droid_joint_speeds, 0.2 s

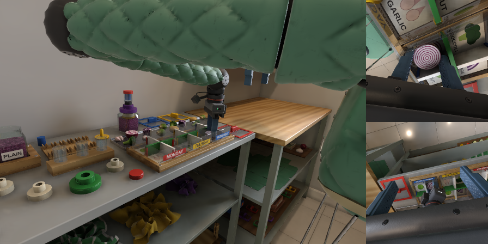R joints 98 38 -78 144 -73 95 -72, 410 -62 1109, 0 0 -100, 0 100 0, 110. L joints 92 22 -104 119 85 -78 -29, 572 -75 888, 0 1 -100, 80 -59 -1, 45. Torso joints 653. Base. Camera 112 603 1164, 65 -71 -29, -72 -69 6

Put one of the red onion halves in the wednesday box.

[0.00, 0.00, 0.00, 0.00, 0.00, 0.00, 0.00, 0.00, 0.00, 0.02, 0.01, 0.01, -0.02, 0.02, 0.00, 0.45, -0.001, 0.000, 0.000, 0.00]
